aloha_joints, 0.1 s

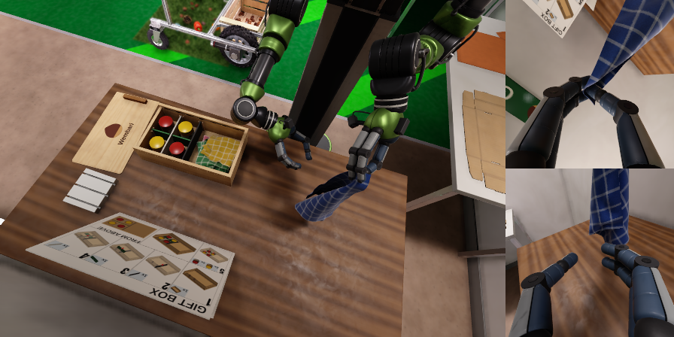R joints 4 0 70 72 -98 -11, 478 -29 185, 50 81 -31, 85 -53 0, 34, tips 0 -26 146, 12 25 147, -12 25 147. L joints -30 0 116 -40 -93 -19, 581 72 385, 90 -11 -43, -19 78 -60, 0, tips 0 3 145, 12 -3 148, -12 -5 147. Torso joints 842. Base. Camera 845 -106 813, -41 -8 -91, -34 94 7
[-0.523, -0.008, 2.027, -0.703, -1.625, -0.333, 0.00, 0.000, 0.003, 0.145, 0.012, -0.003, 0.148, -0.012, -0.005, 0.147, 0.073, -0.003, 1.222, 1.262, -1.704, -0.193, 0.27, 0.000, -0.026, 0.146, 0.012, 0.025, 0.147, -0.012, 0.025, 0.147, 0.842, 0.000, 0.000, 0.000]

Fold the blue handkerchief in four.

[-0.513, -0.021, 2.032, -0.625, -1.606, -0.154, 0.00, 0.000, -0.020, 0.130, 0.012, 0.017, 0.136, -0.012, 0.014, 0.136, 0.073, -0.003, 1.222, 1.262, -1.704, -0.193, 0.27, 0.000, -0.026, 0.146, 0.012, 0.025, 0.147, -0.012, 0.025, 0.147, 0.842, 0.000, 0.000, 0.000]
